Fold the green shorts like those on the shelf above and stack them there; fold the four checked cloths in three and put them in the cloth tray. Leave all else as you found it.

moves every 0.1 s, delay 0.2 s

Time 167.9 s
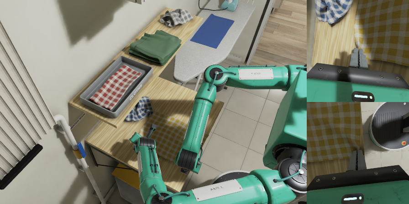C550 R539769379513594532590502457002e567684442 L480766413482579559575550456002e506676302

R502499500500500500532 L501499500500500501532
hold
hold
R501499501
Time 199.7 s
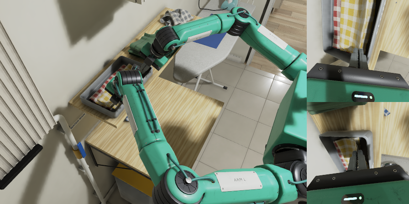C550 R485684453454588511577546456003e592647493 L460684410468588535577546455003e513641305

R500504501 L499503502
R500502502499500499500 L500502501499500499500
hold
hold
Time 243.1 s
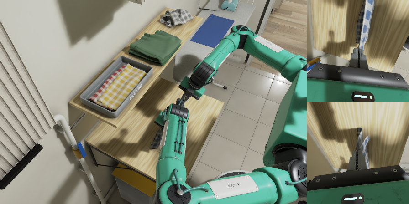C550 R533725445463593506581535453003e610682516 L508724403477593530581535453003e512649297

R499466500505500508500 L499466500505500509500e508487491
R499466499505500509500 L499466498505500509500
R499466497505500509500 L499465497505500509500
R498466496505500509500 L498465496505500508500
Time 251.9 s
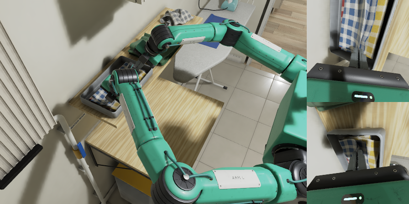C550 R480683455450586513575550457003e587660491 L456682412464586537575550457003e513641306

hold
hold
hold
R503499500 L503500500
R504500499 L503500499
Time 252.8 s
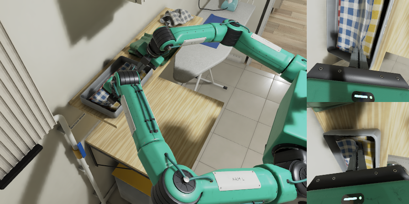C550 R482684454450586513575550457003e587661493 L457684411464585537575551457003e513642304

R505502499 L505501499
R504501500 L504500499
hold
hold
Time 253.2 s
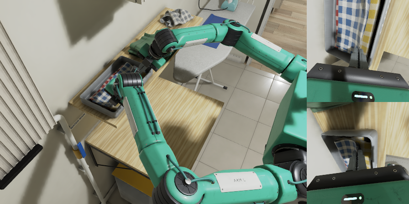C550 R483685454449585513574551457003e588662494 L459685410463585537574551457003e513641303

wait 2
R502498500501500500515 L502499501501500501515
hold
R502499500 L502499500500501500500
hold
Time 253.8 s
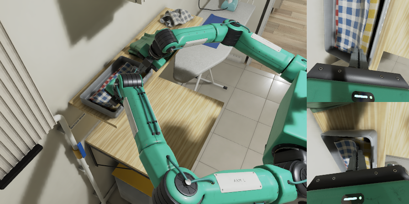C550 R483684453449585514574551457018e588661493 L459685410462585538574552458018e513641302

hold
hold
hold
R503493499499500501500 L503493499
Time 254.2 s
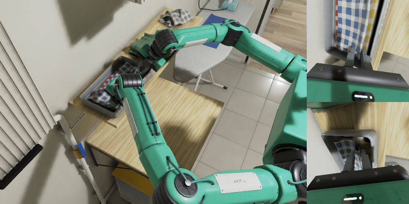C550 R483685453449585514574551457018e588661493 L459685410463585538574552457018e513641303

R505486498 L505486498500499500500
R510480497500500501500 L509479497500499501500
R514476494501500502500 L514475494
R521472490501499502500 L520473490501499502500
R528472487502498502500 L526474486502498502500e510490482
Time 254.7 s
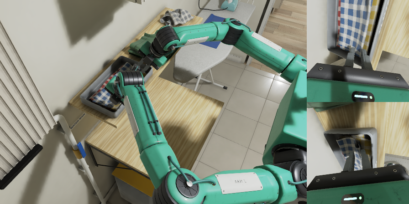C550 R486678452448584514573553457018e589658494 L462677409462584538574552457018e515639301

R535476492505497501500 L529480482503495501500e511491479
R540481500506495499500 L528487480503492499500e510495480
R541486509507494498500 L525494481503490498500e508499481
R540490517507493498500 L523496482503490497500e508500483
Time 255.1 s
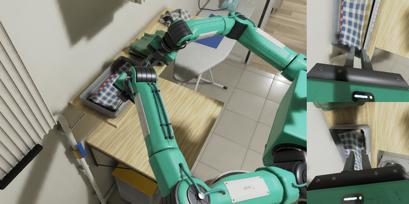C550 R497668448446582516574556463018e595652499 L471670402459582539575555463018e520635291

R538493524508491497500 L521499484504490497500e507501485
R533495527508490496500 L518500486504490497500
R521497518505493497500 L512500492502493498500
hold
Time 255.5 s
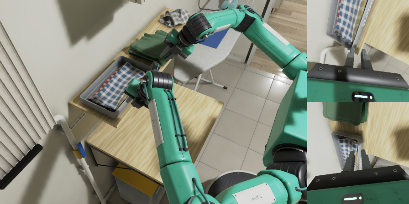C550 R513665456446582519579557478018e607650508 L480669395456582537582553478018e523636284

R501500501 L501500500500500500500
hold
hold
hold
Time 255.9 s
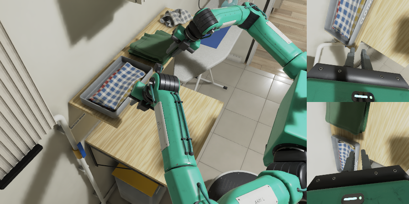C550 R516664459447583519581556483018e608650510 L481669393456582536583553482018e523636283

L503498500
L503498500
hold
hold
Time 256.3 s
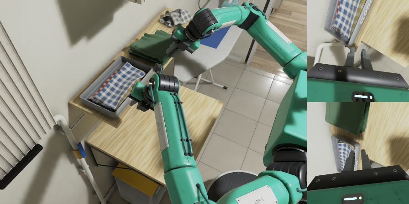C550 R516664459447583519581556483018e608650510 L482669393456582536583553482018e523636283

L502499501
hold
R508498508502497499520 L504500498501498499520
R519496521505493498500 L508502494503495498500
R528495531507491497500 L511503491504492497500
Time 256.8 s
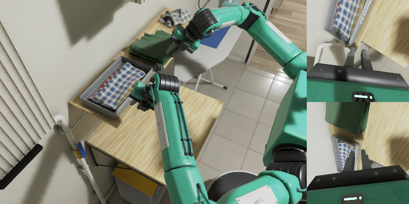C550 R518664461448583519582555487035e609650510 L482669393456582536584552484037e523636283

R531496535508490496500 L513503491504491497500
R530497535508490496500 L512504492504491498500
R528498536508490496500 L510506492504491498500
R527498537507490496500 L509506493504491497500
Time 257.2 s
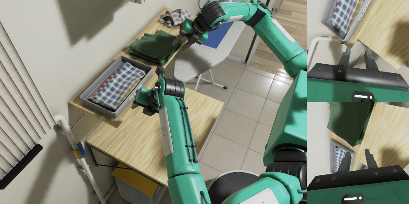C550 R528663473449583521585552503038e622652519 L486671389455582536587550497038e525638278

R526498537507490496500 L509506493503491497500e502499497
R525499537507491496500 L509506493503491497500e503498497
R525499538508491496500 L510506493504490497500
R524499538508491496500 L509506493505490498500
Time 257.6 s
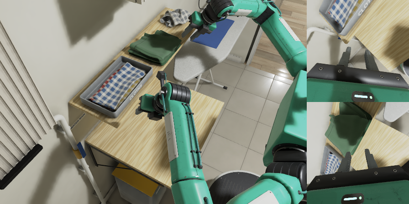C550 R540662491450584522586545523038e636654526 L490675386454582534588545513038e526638276

R522500539507491495500 L508506493505491498500
R521501539507491494500 L508507493504491498500
R520501540507492495500 L508508493504491497500
R519501540508492495500 L508509494504491497500
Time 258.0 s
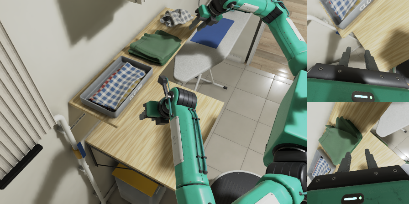C550 R548663506453585524585537537038e649658530 L493677383452581533587541526038e527640273

R519501541508492495500 L507509494504491498500
R518501541507491494500 L507509494504491498500
R517502541507491494500 L507509494505491498500
R516502541508492494500 L507510495505491498500
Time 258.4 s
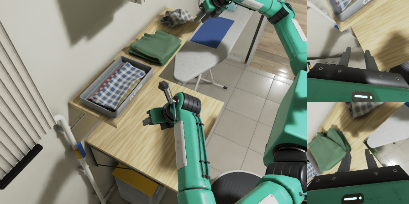C550 R556663523456585527582526551038e659661531 L496681381451581531584536540038e527642271

R516503541508492495500 L507510495505490497500
R514503541507491495500 L507510495505492497500
R512505542506492495500e512501500 L507510495506495497500
R508507542506493495500e507501500 L507510496507497497500e503508491
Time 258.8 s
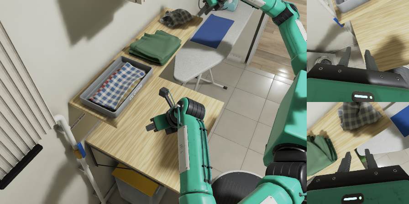C550 R562665543459586531575512565038e666663532 L499686379450581531579528554038e527644269

R504509541505494496500 L507509496507498497500
R500511538504495497500 L506508496506498498500
R499511533503496497500 L504508497505499498500
R498508525503496497500 L503506497504499498500
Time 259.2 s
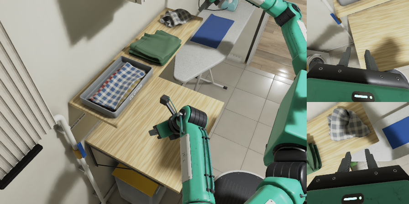C550 R564670561462586533569504572038e668664532 L501691378452580537578520559038e529648265

R499506517 L503504497504499498500
R500503510502499499500 L503502498
hold
hold
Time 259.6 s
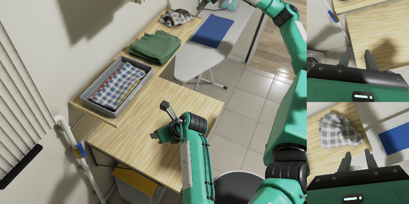C550 R563672567463587533567500574038e667665532 L502692377453579540578516561038e530652262

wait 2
L500500499
R499498498 L499500498
L499500498
hold
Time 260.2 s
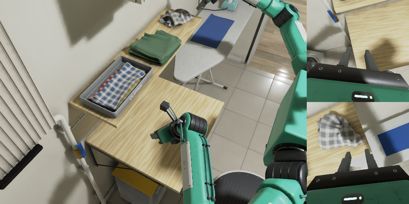C550 R562672567463587534567500574038e666665532 L501692377453579540578516561038e530652262

hold
R501499500500500500496 L501499499
R501501501500499501500
R500504503
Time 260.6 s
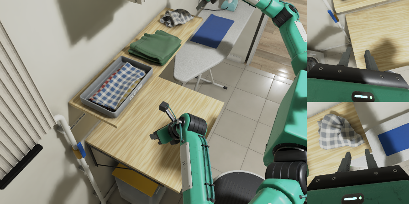C550 R562672568463586534567500574034e666665532 L501693377453579540578516561038e530652262

R499509507501498502500
R498512509502497503500
R498513510503497503500
R497512509502497502500
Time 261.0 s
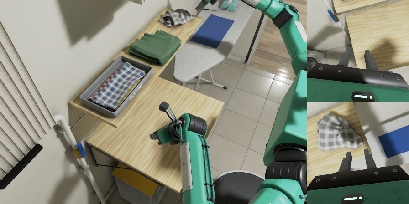C550 R562676570460585534565501576034e668667533 L501693377453579540578516561038e530652262

R496513508502497502500
R495513507502498503500
R495513507502498503500
R495513506502498502500
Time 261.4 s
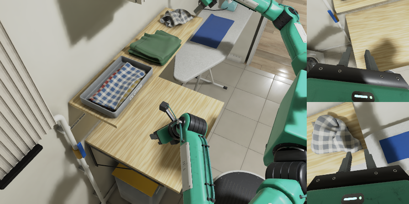C550 R559682574455583535562500579034e669670533 L501693377453579540578516561038e530652262

R494513506
R493512505501499501500
R493509504
R496507502
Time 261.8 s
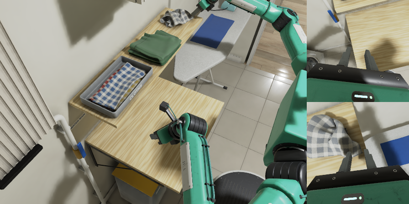C550 R557688577453581535560500580034e668672533 L501693377453579540578516561038e530652262

hold
R500500499
hold
hold
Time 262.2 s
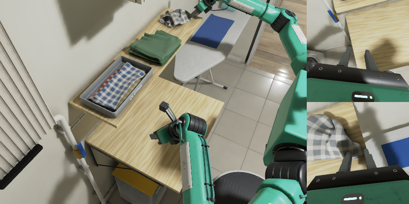C550 R555690578453581535560500580034e668673533 L501693377453579540578516561038e530652262

R501499499
R500501501
R500503503
R499503503
R499502501
R500501500
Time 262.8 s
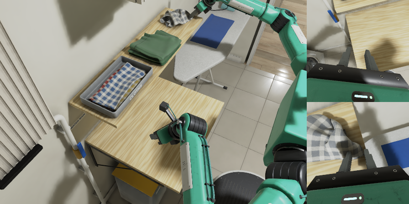C550 R555691579453581535560500580034e667673533 L501693377453579540578516561038e530652262

R500501499
R500501500
R499501500
hold
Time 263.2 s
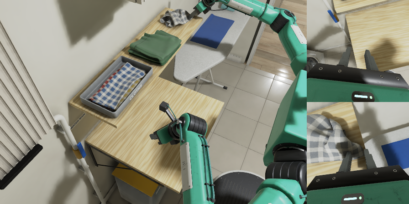C550 R554692580453581535560500580034e667674533 L501692377453579540578516561038e530652262

hold
hold
R500501500500500500490
R500502500500500500490
R500502500500500500490
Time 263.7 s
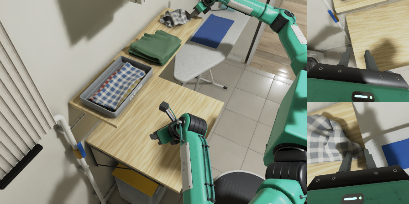C550 R554692580452581535560500580028e666674533 L501693377453579540578516561038e530652262

R501502500500500499490
R501502500500500499491
R501503500500500500493
R501503500500500500495
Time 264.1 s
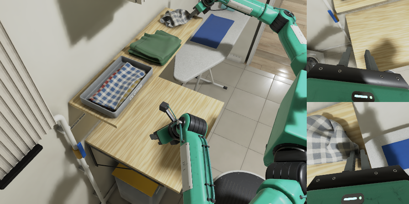C550 R554692580452581535560500580006e666674533 L501693377453579540578516561038e530652262

hold
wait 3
R500503501
hold
R501503500
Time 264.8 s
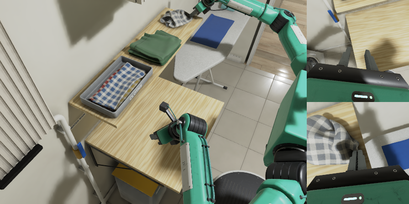C550 R554692580452580535560500580003e666674533 L501693377453579540578516561038e530652262

hold
hold
R501504500
hold
R501503500
hold
hold
R501504500
hold
hold
R501503500
hold
R501504500
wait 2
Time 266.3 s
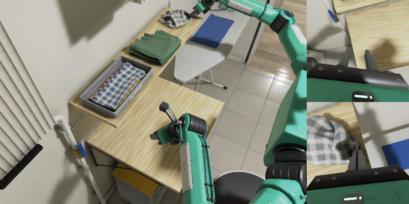C550 R554692580452580536560500580003e666674533 L501693377453579540578516561038e530652262

hold
hold
hold
hold
R501503500
hold
R501504500
hold
hold
hold
hold
R501503500
hold
R501504500
hold
hold
hold
hold
hold
R501503500
hold
R501504500
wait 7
R502500499
R504496497
R506490495500501500500
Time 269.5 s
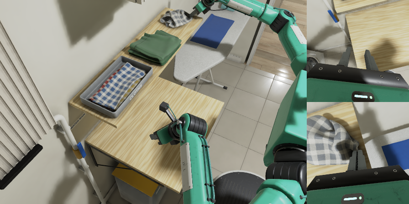C550 R554692580452580535560500580003e666674533 L501693377453579540578516561038e530652262

R508484493
R510479490501501501500
R511476488501500502500
R513473486501500502500
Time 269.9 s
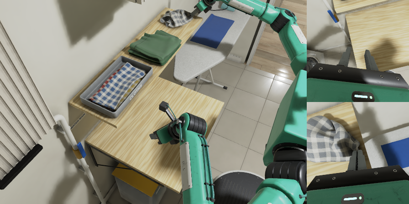C550 R556688578453580536561500580003e669672533 L501692377453579540578516561038e530652262

R514470484502501502500
R514469482502501503500
R515470481502501503500
R516471481502501503500
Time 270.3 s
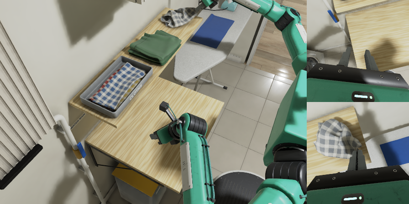C550 R562675571450577539562500579003e674670533 L501692377453579540578516561038e530652262

R517471481502501503500
R518472481502500502500
R518473480502500502500
R518472480501501502500
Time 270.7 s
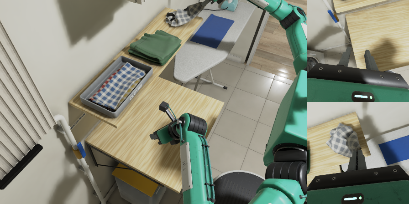C550 R569663563447574542562500578003e679668532 L501692377453579540578516561038e530652262

R518473480501501502500
R519473480502501502500
R520474480502501502500
R520475479501501502500
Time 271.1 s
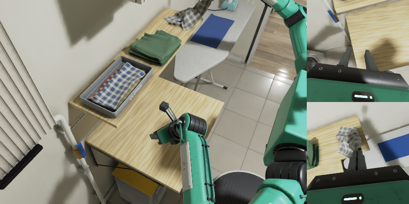C550 R576652555446571544563500577003e683666531 L501693377453579540578516561038e530652262

R520476478501501502500
R520478477502501502500
R521479476
R522481475501500501500e509493497
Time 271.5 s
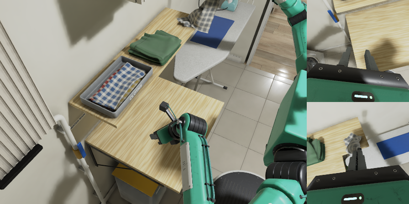C550 R584642546444568547565500576003e686665530 L501693377453579540578516561038e530652262

R523482475501499501500
R524483474
R523484474500499501500
R523485474
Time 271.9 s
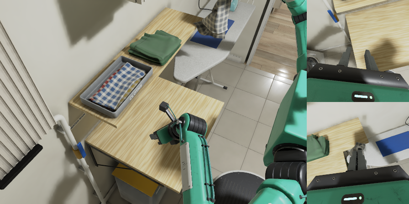C550 R593635537443567548564500577003e690662529 L501693377453579540578516561038e530652262

R522486473500499500500
R521487471500499500500
R516488469501498501500
R505492467500497501500
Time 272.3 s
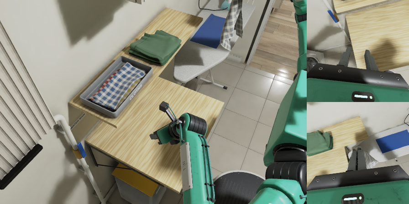C550 R602629526442566547563500578003e691660528 L501692377453579540578516561038e530652262

R494497465500495500500
R486502465500494499500 L500500499
R482506466499493499500e485490501
R482508467499493499500
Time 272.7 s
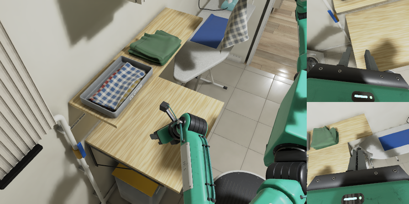C550 R602627513439565545559500581003e687657529 L501692377453579540578516561038e530652262

R483508467499494500500
R483509467499494500500
R483510467499494499500
R483511468500494499500
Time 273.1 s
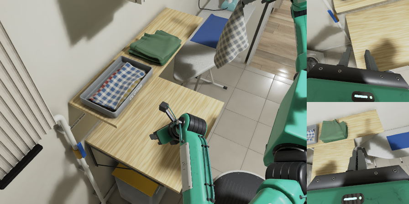C550 R594631499436566538551500586003e679653529 L501693377453579540578516561038e530652262

R482511468500494499500
R481512470499494499500e479491498
R479513472499495499500
R477513475499495500500
